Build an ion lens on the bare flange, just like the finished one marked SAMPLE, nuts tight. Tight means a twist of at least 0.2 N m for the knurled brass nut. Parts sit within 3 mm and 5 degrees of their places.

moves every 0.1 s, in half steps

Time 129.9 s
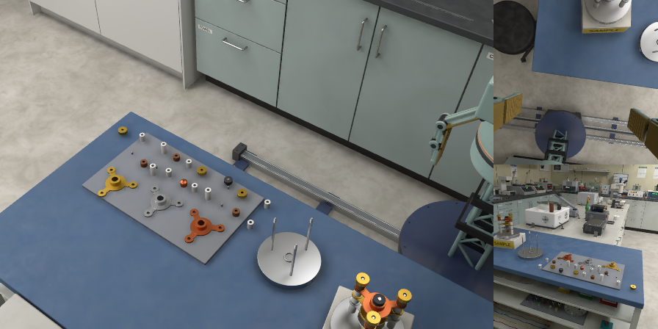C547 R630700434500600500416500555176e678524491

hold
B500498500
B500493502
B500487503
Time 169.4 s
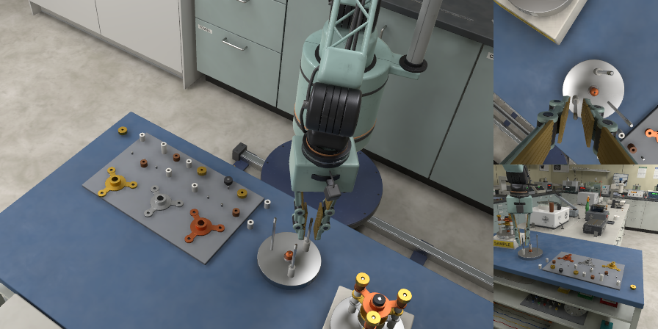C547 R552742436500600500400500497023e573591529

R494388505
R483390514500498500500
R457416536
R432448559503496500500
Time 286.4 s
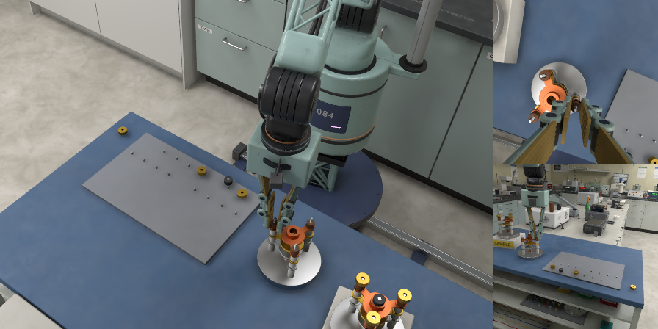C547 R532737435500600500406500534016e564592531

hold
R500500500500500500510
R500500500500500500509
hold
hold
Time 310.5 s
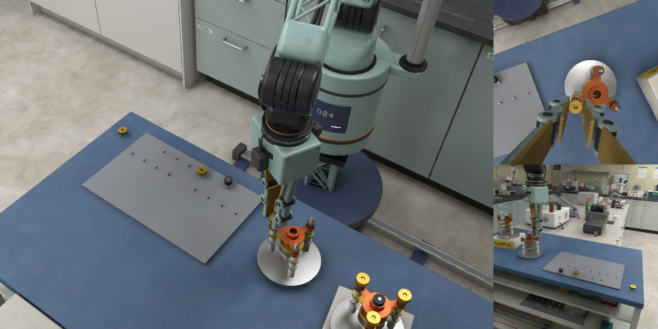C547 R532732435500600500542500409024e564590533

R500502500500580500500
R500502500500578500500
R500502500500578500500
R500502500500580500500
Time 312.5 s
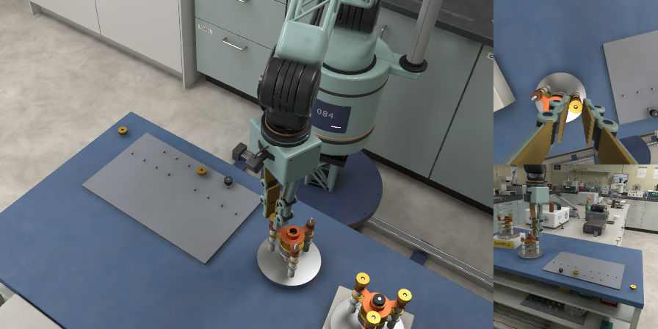C547 R532732435500600500450500586024e564590533

R499502498500578500500
R499502498502580499500
R499502498500580500500
R497502500498580501500
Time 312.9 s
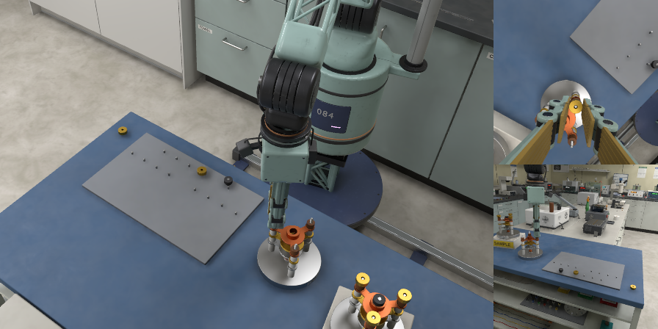C547 R532732435501600501501499600024e564590533

R497502500498580501500
R499502498500580500500
R500502500500578500500
R500502500500578500500
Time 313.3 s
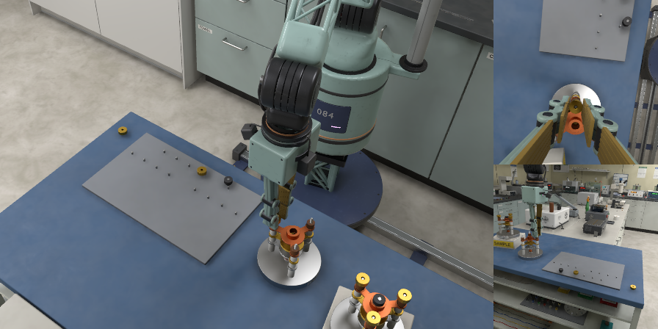C547 R532732435500600500564500577024e564590533

R498502501500580500500
R498502501500580500500
R498502501500580500500
R500502500500578500500
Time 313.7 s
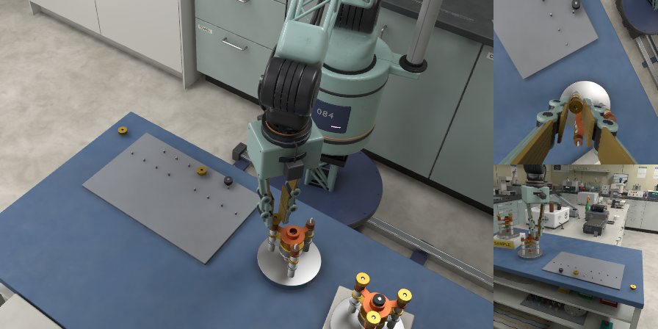C547 R532732435500600500596500527024e564590533

R500502500500568500500
R500502500500538500500
R500502500500512500500
hold
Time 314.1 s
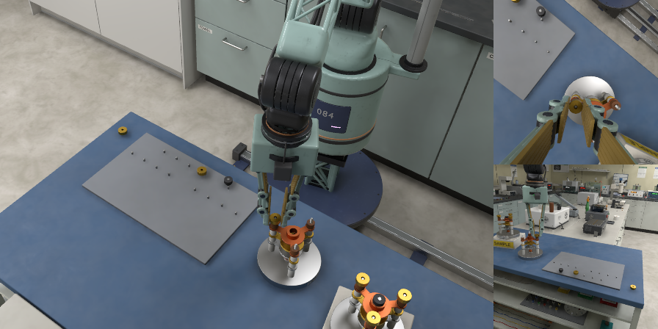C547 R532732435500600500600500494024e564590533

hold
R500502500500466500510
R500502500500432500509
R500502500500418500500
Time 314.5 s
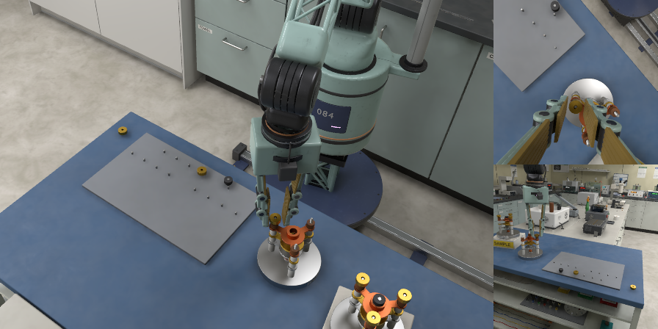C547 R532732435500600500598500519034e564590533

R500500500500418500500
R500498500500420500500
R500500500500420500500
R500500500500420500500
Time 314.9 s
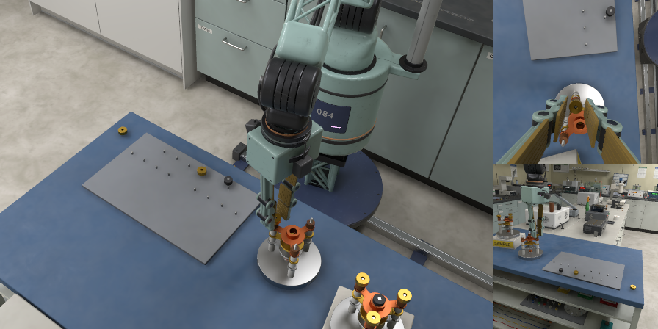C547 R532732435500600500569500573033e564590533

R500500500500422500500
R500500500500422500500
R500500500500420500500
R500500500500420500500
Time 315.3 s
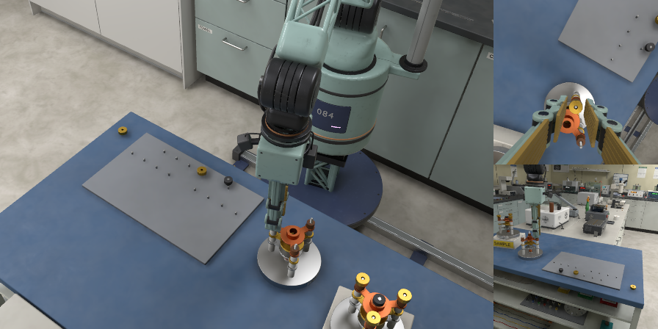C547 R532732435500600500515500599033e564590533

R498500501500422500500
R498500501500422500500
R500500500500420500500
R500500500500420500500
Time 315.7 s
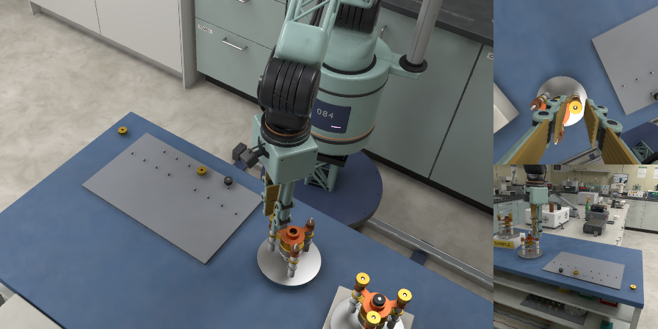C547 R532732435500600500456500590033e564590533

R500500500500420500500
R500500500500422500500
R500500500500422500500
R500500500500420500500
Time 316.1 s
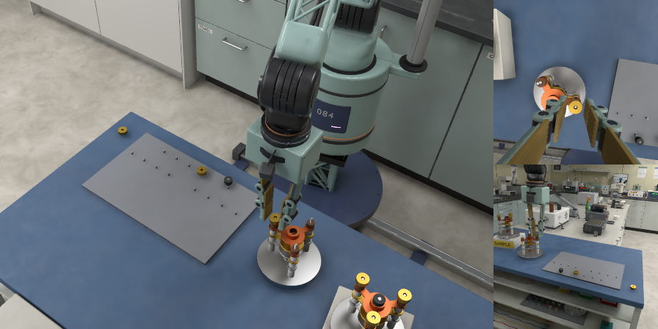C547 R532732435500600500416500555033e564590533

R500500500500420500500
R500500500500420500500
R500500500500422500500
R500500500500422500500
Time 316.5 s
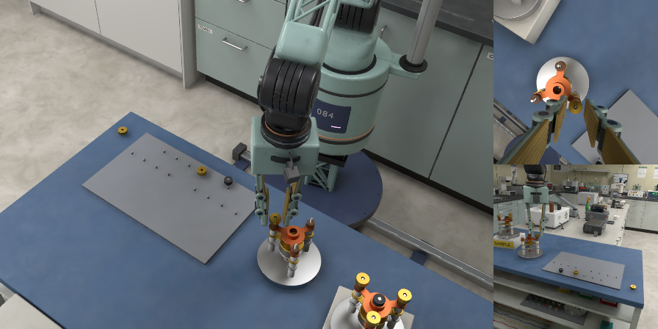C547 R532732435500600500400500497033e564590533

R500500500500420500500
R500500500498420501500
R500500500498420501500
R500500500500420500500
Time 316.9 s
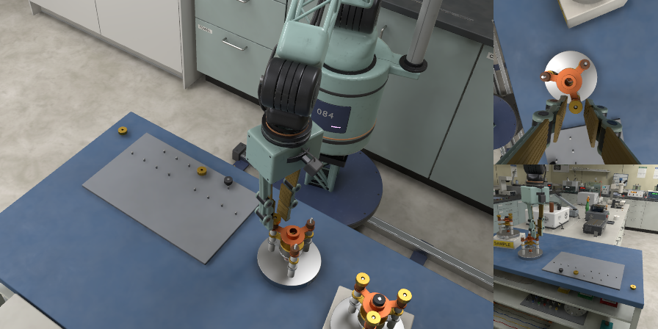C547 R532732435500600500425500434033e564590533

R499500498500420500500
R500500500500422500500
R501500502500422500500
R500500500500420500500
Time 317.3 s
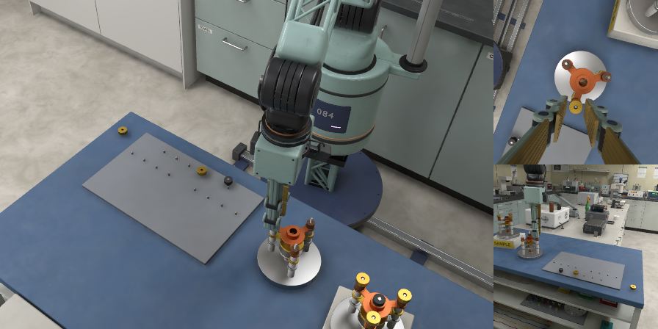C547 R532732435500600500476500403033e564590533

R500500500500420500500
R500500500500420500500
R500500500500422500500
R500500500500422500500
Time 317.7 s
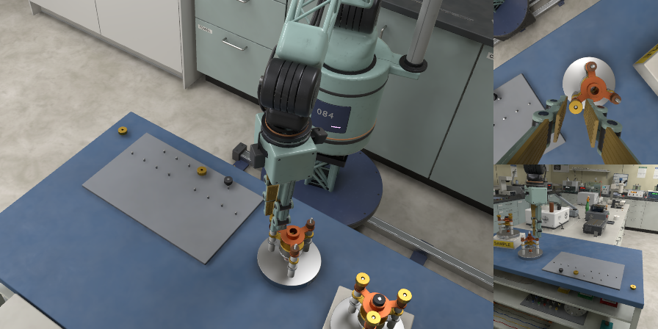C547 R532732435500600500536500407033e564590533

R500500500500420500500
R500500500500420500467
R500500500500464500500
R500500500500528500500
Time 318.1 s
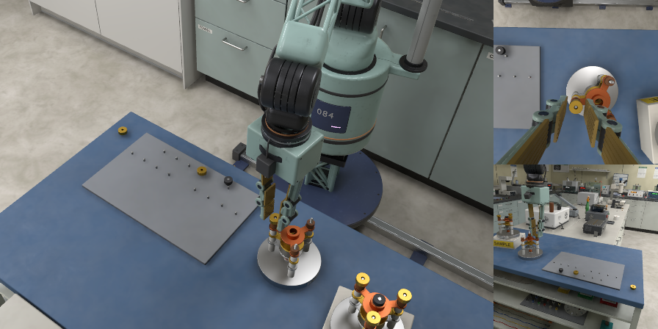C547 R532732435500600500576500435030e564590533

R500500500500570500500
R500500500500582500500
R500500500500582500500
R500500500500580500500
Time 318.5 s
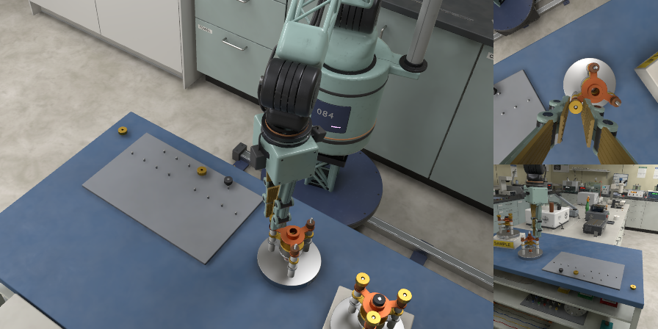C547 R532732435500600500529500404023e564590533

R500500500500580500500
R500500500500580500500
R500500500500578500500
R500500500500578500500
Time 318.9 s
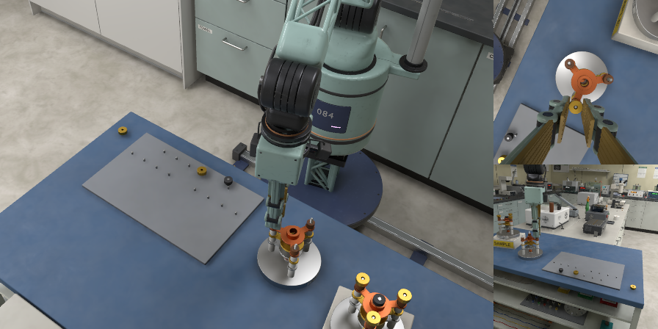C547 R532732435500600500468500405023e564590533

R500500500500580500500
R500500500500580500500
R500500500500578500500
R500500500500580500500
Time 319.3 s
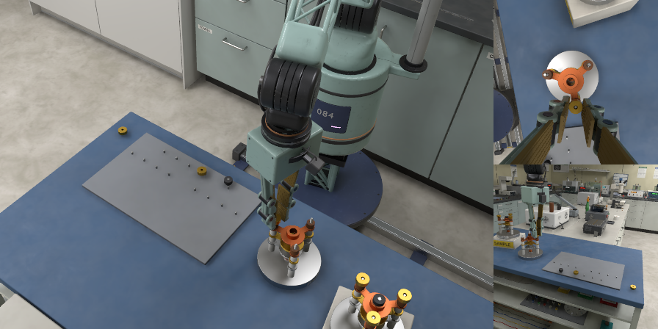C547 R532732435500600500425500434023e564590533

R500500500500580500500
R499500498500580500500
R499500498500580500500
R499500498500578500500
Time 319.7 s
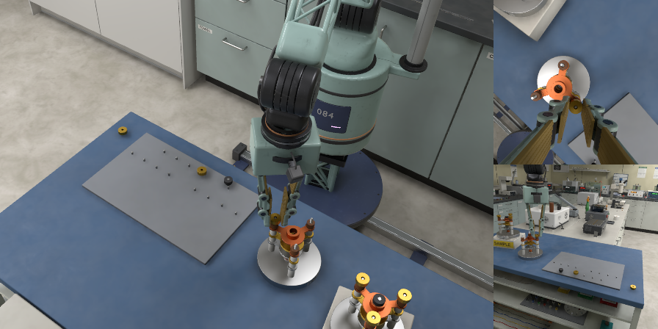C547 R532732435500600500400500497023e564590533

R499500498500578500500
R499500498500580500500
R499500498500580500500
R499500498500578500500
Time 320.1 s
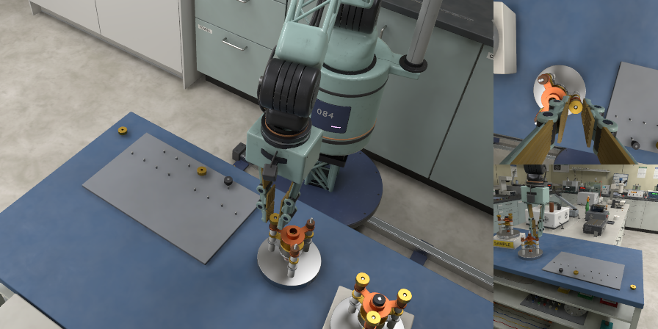C547 R532732435500600500416500555023e564590533

R499500498501578502500
R499500498501580502500
R500502500498580501500
R500502500498580501500
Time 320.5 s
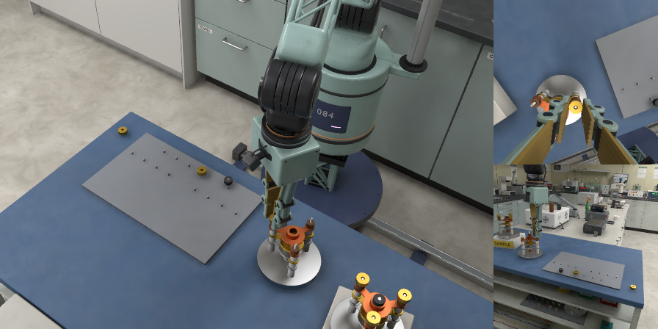C547 R532732435500600500463500593023e564590533

R500502500500580500500
R499502498502578499500
R500500500500578500500
R500500500500580500500
